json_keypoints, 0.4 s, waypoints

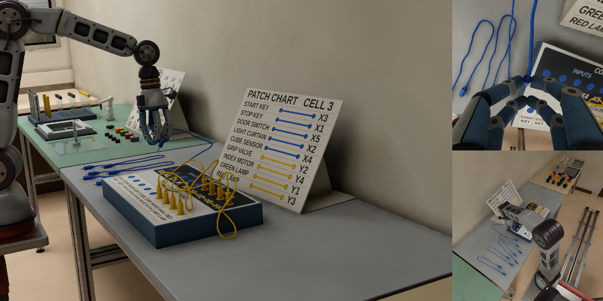R 761 -169 141, 0 -11 -99, 35 -93 11, 9, tips 18 -13 147, 18 12 146, -18 4 148, -18 -8 148. Base. Camera 219 -1824 510, 41 88 -23, 90 -43 -6
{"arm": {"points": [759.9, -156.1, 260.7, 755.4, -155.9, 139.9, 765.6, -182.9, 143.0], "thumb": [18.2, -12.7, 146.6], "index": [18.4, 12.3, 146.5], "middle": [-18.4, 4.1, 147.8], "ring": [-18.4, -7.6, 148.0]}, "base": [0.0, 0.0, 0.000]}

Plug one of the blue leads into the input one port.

{"arm": {"points": [731.9, -203.4, 260.2, 763.2, -195.4, 144.3, 768.9, -214.5, 146.2], "thumb": [18.2, -8.6, 145.5], "index": [18.4, 6.6, 144.4], "middle": [-18.4, -5.0, 143.8], "ring": [-18.4, 1.5, 144.5]}}
